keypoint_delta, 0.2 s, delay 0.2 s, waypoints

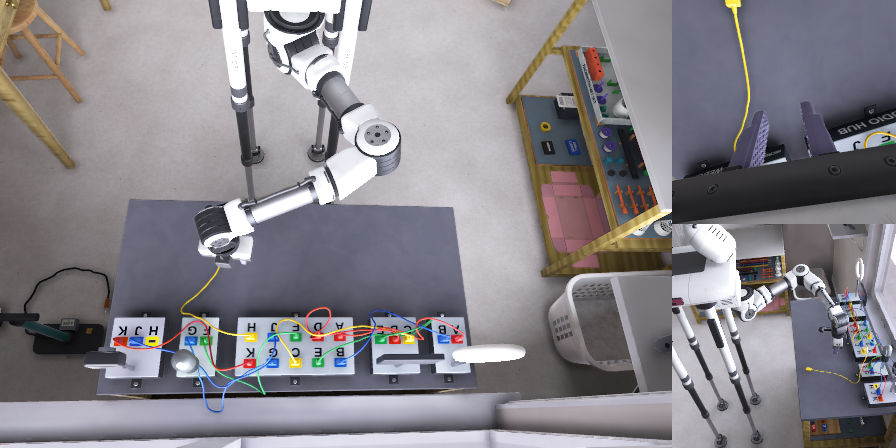R -137 1061 351, 6 100 5, 99 -6 -9, 36. Base. Camera 1980, 9 92 39, 99 -10 0

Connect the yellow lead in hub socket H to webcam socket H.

R456589510527431656525434642 B500500500
